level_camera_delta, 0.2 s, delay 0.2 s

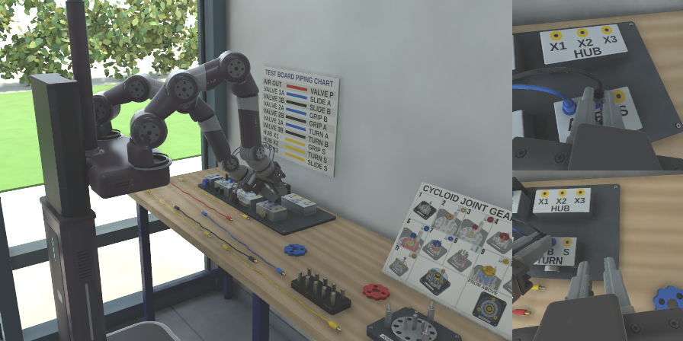R 88 615 1640, 44 76 47, 73 0 -68, 19. L 68 693 1778, 74 65 17, 22 0 -98, 11. Base. Camera 1517, 0 31 95, 100 -1 0

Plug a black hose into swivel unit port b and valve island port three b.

R501500500 L499506500500500501489
